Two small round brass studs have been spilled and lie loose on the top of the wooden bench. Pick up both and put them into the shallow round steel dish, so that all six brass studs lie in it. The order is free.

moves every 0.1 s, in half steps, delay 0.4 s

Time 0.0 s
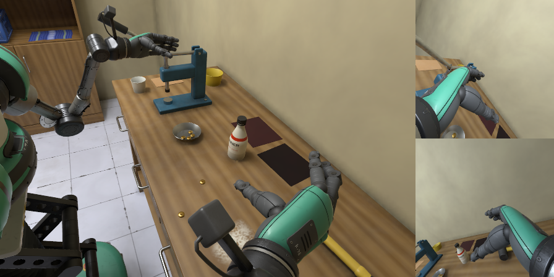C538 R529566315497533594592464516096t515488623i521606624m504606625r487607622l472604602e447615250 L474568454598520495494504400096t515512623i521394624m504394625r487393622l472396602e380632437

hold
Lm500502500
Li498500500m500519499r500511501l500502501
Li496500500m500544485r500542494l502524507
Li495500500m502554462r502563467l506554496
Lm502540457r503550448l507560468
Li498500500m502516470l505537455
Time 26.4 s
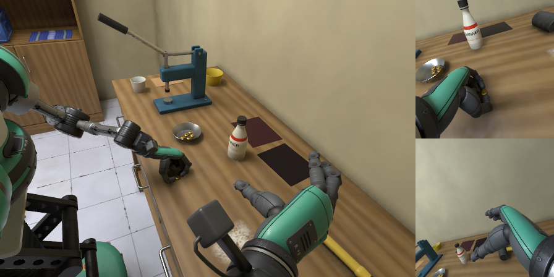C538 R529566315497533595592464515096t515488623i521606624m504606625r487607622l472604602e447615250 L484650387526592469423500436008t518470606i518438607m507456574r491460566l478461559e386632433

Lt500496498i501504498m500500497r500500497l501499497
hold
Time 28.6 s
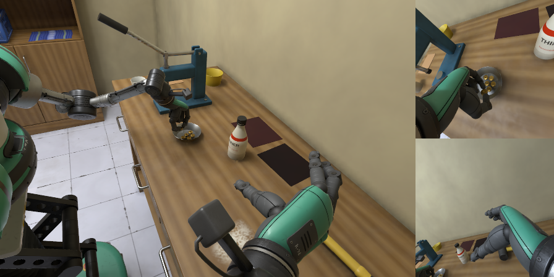C538 R529566315497533594592464516096t515488623i521606624m504606625r487607622l472604602e447615250 L482635436503598479455483412005t518468607i518440608m507456567r490459560l478459554e394620444

L500504502
hold
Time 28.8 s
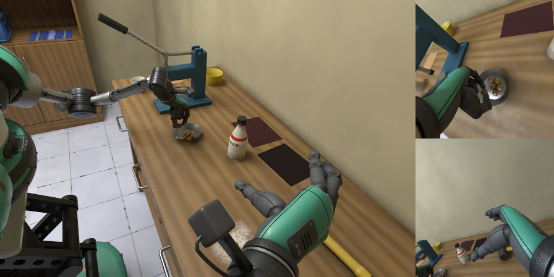C538 R529566316497533594592464516096t515488623i521606624m504606625r487607622l472604602e447615250 L482637441502598480457482411005t518468607i518440608m507456567r490459560l478459554e393619445

hold
hold
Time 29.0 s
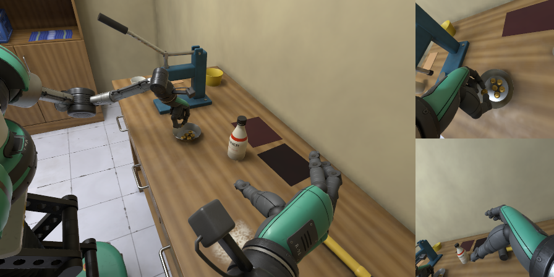C538 R529566315497533594592464516096t515488623i521606624m504606625r487607622l472604602e447615250 L482638443501598480457483411005t518468607i518440608m507456567r490459560l478459554e393619446

hold
L500508500e496498504
L500518500
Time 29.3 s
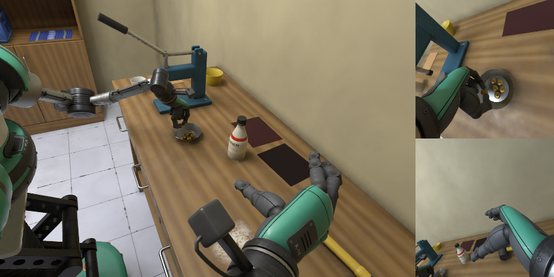C538 R529566315497533594592464516096t515488623i521606624m504606625r487607622l472604602e447615250 L482639443502598480457483411005t518468607i518440608m507456567r490459560l478459554e392619446

L498524500
L498526500
L500524500
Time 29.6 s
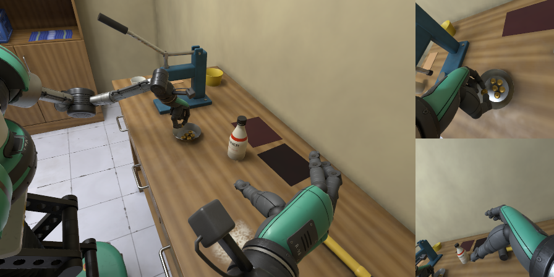C538 R529566315497533594592464516096t515488623i521606624m504606625r487607622l472604602e447615250 L482639443502598480457483411005t518468607i518440608m507456567r490459560l478459554e392619446

L500518500t500499499i500502499m500500501r500500501
Li500501500m500500501r500500501
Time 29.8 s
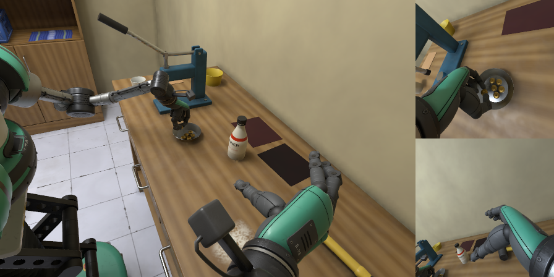C538 R529566315497533594592464516096t515488623i521606624m504606625r487607622l472604602e447615250 L482641443502598480457483411005t518468607i518440608m507456567r490459560l478459554e392619446

Lt500501500i500499500m500500499r500500499
Lt500502500m500500499r500500499
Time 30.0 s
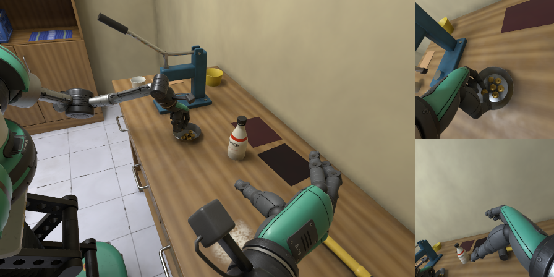C538 R529566315497533594592464516096t515488623i521606624m504606625r487607622l472604602e447615250 L482644443502598480457483411005t518468607i518440608m507456567r490459560l478459554e391620446

Lt500503500i500498500
Lt500501500i500496500m500500503r500500502l500500502
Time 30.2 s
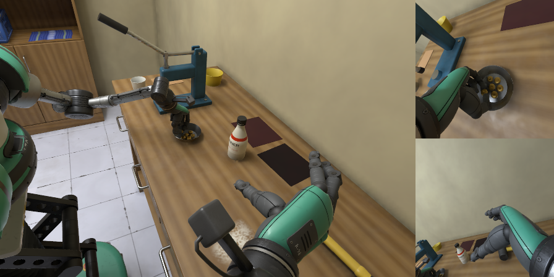C538 R529566315497533594592464516096t515488623i521606624m504606625r487607622l472604602e447615250 L482646443502598480457483411005t518468607i518440608m507456568r490459560l478459554e390621445

Lm500500505r500501505l501502503
Lm500500505
